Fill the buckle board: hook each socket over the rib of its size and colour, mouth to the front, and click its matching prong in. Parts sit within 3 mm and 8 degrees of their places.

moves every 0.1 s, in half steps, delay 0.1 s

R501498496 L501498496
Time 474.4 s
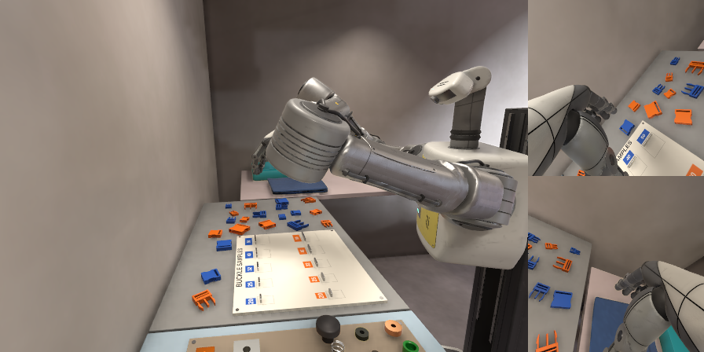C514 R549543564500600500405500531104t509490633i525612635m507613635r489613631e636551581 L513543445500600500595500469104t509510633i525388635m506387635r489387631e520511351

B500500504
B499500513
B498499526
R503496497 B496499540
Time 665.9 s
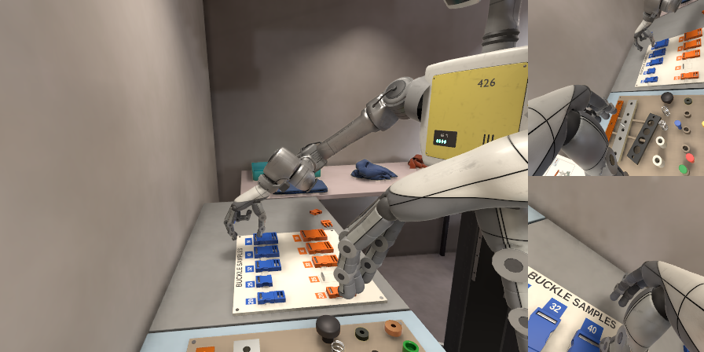C514 R486587435497600499400497497056t513514634i526587636m507586636r489543571e549548515 L537539296500600500575500433104t509510633i525388635m506387635r489387631e641484265

R460498628500506500500e531458579
R460500626500508500500e532456573
R462502627501506498500
R460506626501506498500
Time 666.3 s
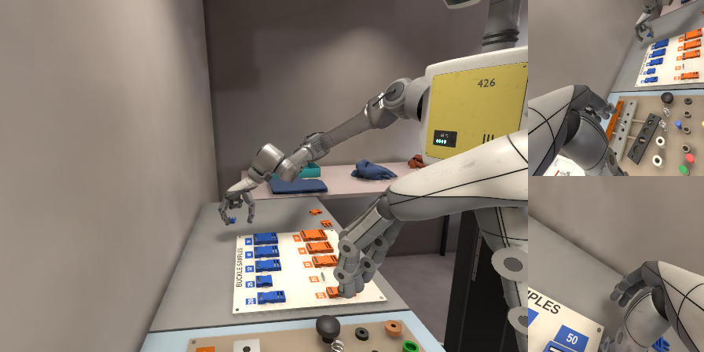C514 R478587463499600499400499502056t513514634i526587636m507586636r489543571e556539534 L537539296500600500575500433104t509510633i525388635m506387635r489387631e641484265

R461516624500506500500
R464524619500506500500
R468528605502506501500
R477524579502506501500e509488513
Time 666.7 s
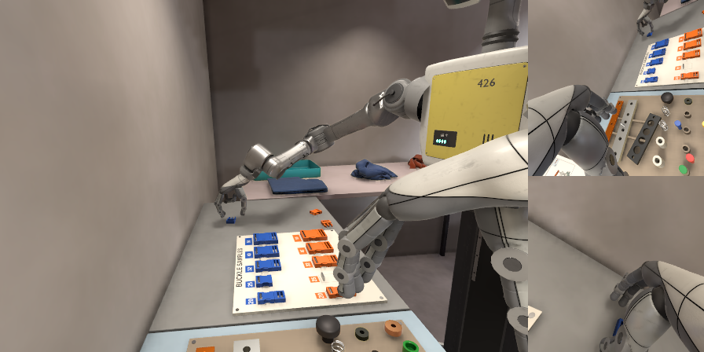C514 R470591489500600499400500506056t513515634i526587636m507586636r489543571e563532544 L537539296500600500575500433104t509510633i525388635m506387635r489387631e641484265

R488520544
R496510522
R500504506
hold
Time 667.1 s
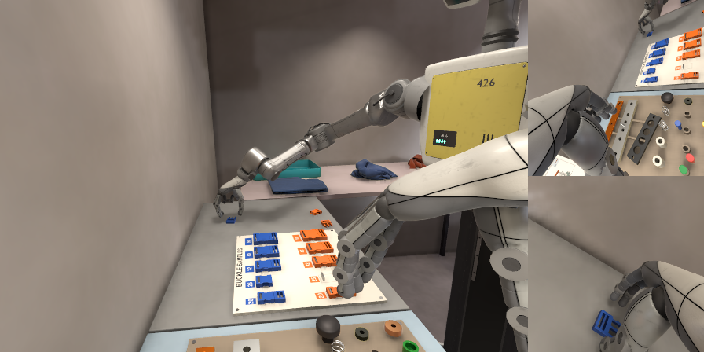C514 R467595498500600500400500507056t513515634i526587636m507586636r489543571e565530547 L537539296500600500575500433104t509510633i525388635m506387635r489387631e641484265

hold
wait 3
R503496497
hold
hold
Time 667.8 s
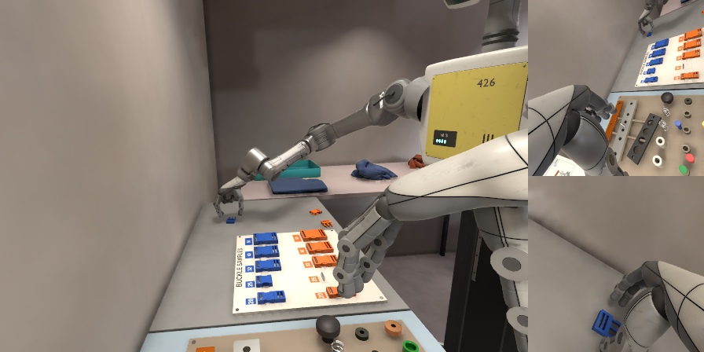C514 R467595498500600500400500508056t513515634i526587636m507586636r489543571e565530547 L537539296500600500574500433104t509510633i525388635m506387635r489387631e641484265

hold
R501510498t501504500i500496500m500496500
R501520498t501505500i500495500m500494500
R502522501t501505500i500495500
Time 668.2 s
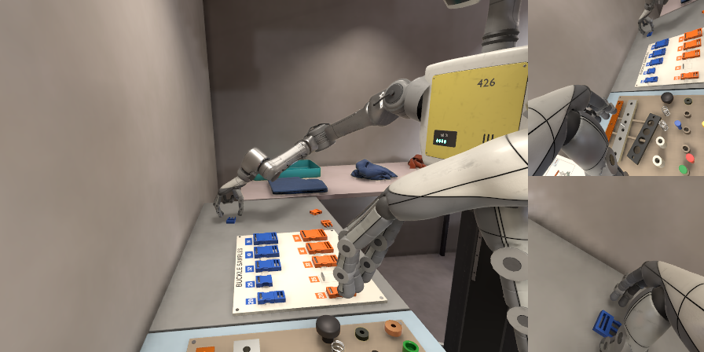C514 R467596497500600500400500508054t513515634i526586636m507585636r489543571e565531546 L537539296500600500574500433104t509510633i525388635m506387635r489387631e641484265

R502520501t501504500i500494500m500494500
R502514501t501504500i500494500m500494500
R502510501t501504500i500494500m500494500
Rt501504500i500494500m500494500
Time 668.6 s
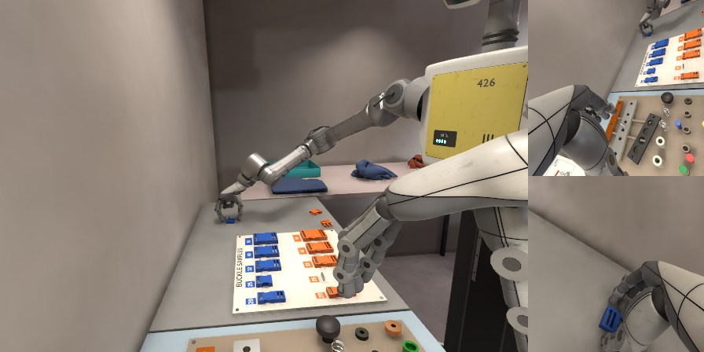C514 R467600497500600500400500508040t514521634i526578636m506577636r489543571e565534545 L537539296500600500574500433104t509510633i525388635m506387635r489387631e641484265

Rt501504500i500494500m500494500
Rt501504500i500494500m500494500
Rt500499500i500494500m500499500
Rt501517496i499492497m500492496r500500499
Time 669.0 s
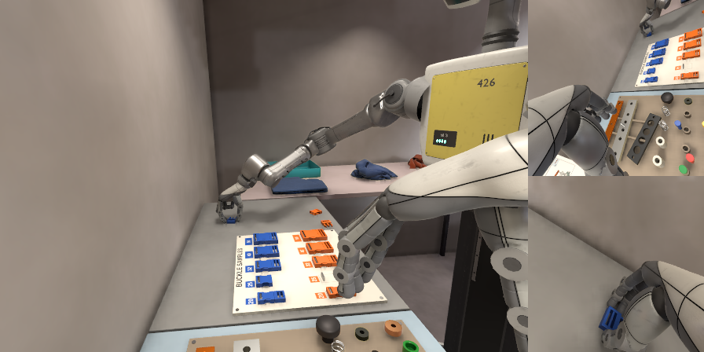C514 R467601497500600500400500508031t514524634i526571636m506571636r489543571e565534545 L537539296500600500574500433104t509510633i525388635m506387635r489387631e641484265

Rt504535488i497485494m500485492r500500497
R502490501t506547480i497479492m499479490
R502476501t506545480i497479492r500500497
R503462497500498500500t506545480i497478491r500500497
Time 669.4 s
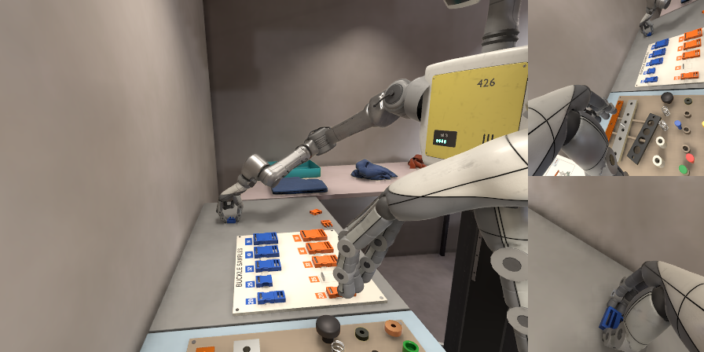C514 R467601497500600500400500508027t515526634i526569635m507569635r489543569e565534545 L537539296500600500575500433104t509510633i525388635m506387635r489387631e641484265

R506452491500494500500t505544480m499478489r500500497
R518448470500484500500t505544480i496477491r500500497
R529452446500474500500t505544480r500501497
R542466418501462498500t505544480r500501497
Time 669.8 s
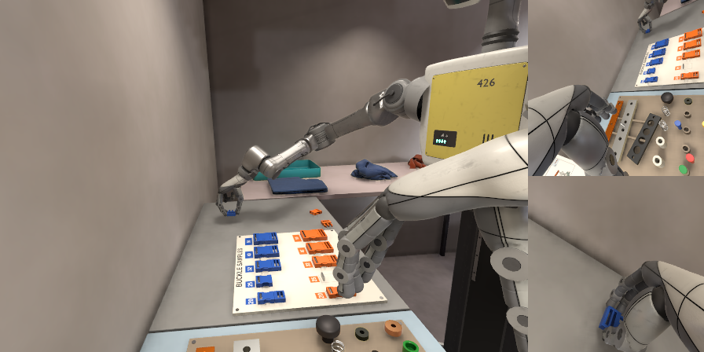C514 R468591494500600500400500502026t515527634i527569635m508570635r489543565e565529547 L537539296500600500574500433104t509510633i525388635m506387635r489387631e641484265

R551480402501452498500t505544480e485484496
R555490393498446499500t506544480r500501498
R556496391498444499500t506544480
R557498389498444499500t506544480r500501499
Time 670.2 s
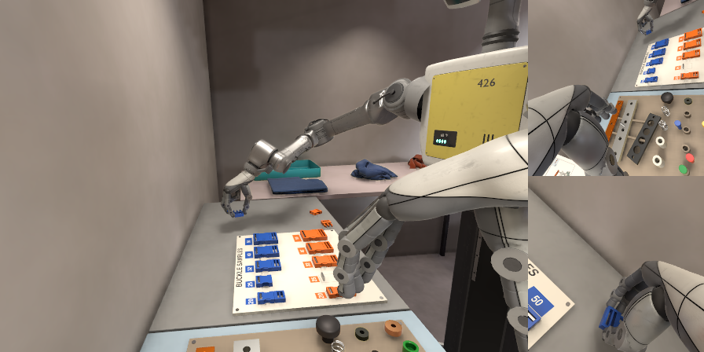C514 R478587474500600501405500469026t515527634i527569635m508570635r489545562e563525547 L537539296500600500575500433104t509510633i525388635m506387635r489387631e641484265

R557498389498446499500t506544480r499502499
R557498389498446499500t506544480
R557498389499446498500t506544480
R556498391499446498500t506544480
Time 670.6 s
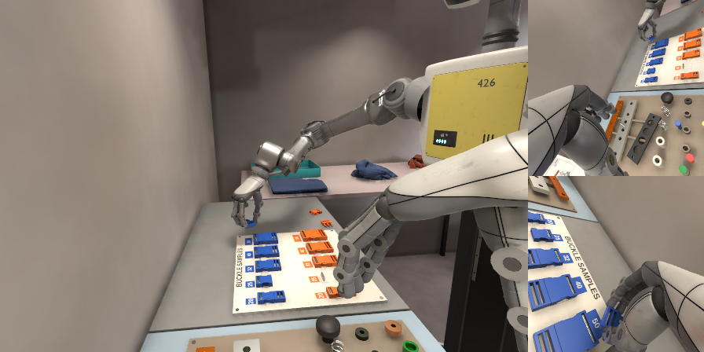C514 R489586451499600501425500434026t515527634i527569635m508570635r489547560e557527541 L537539296500600500574500433104t509510633i525388635m506387635r489387631e641484265

R556498391498444499500t506544480
R557500389498444499500t506544480
R557504389498446499500t506544480
R557512389498446499500t506544480
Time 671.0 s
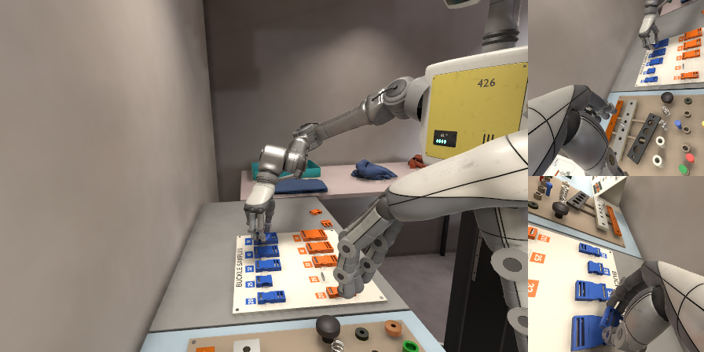C514 R501587427500600501457500410026t515527634i527569635m508570635r488547560e547529530 L537539296500600500574500433104t509510633i525388635m506387635r489387631e641484265

R555520393498446499500t506544480e447506411
R551526402498452499500t506544480
R542526420500460500500t506544480
R528522448500474500500t506544480
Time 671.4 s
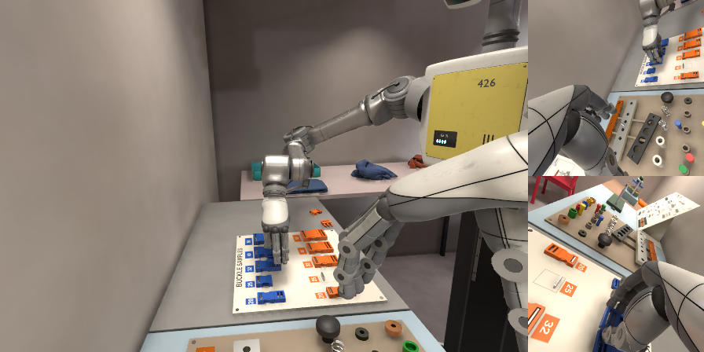C514 R512591404500600500494500400026t515527634i527569635m508570635r488547560e537531513 L537539295500600500574500433104t509510633i525388635m506387635r489387631e641484265

R515514473498486499500t506544480m498478490
R508508492t506544480
Rt506544480
R499500504500500500500t506544480
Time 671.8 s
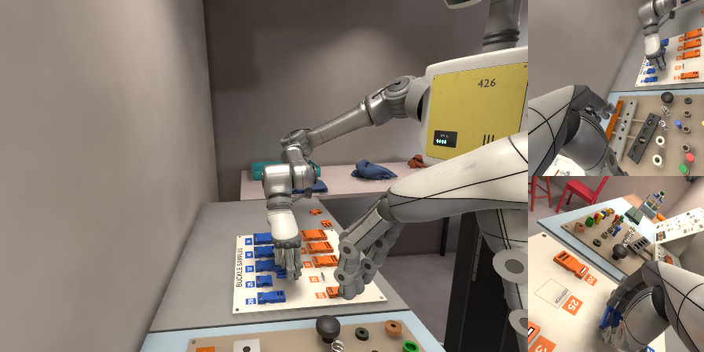C514 R516595396500600500507500400026t515527634i527569635m508570635r488547560e534533505 L537539295500600500574500433104t509510633i525388635m506387635r489387631e641484265

R499498502t506544480
R501500502t506544480
R499508502498502499500t507544480
R497516503498504499500t507544480
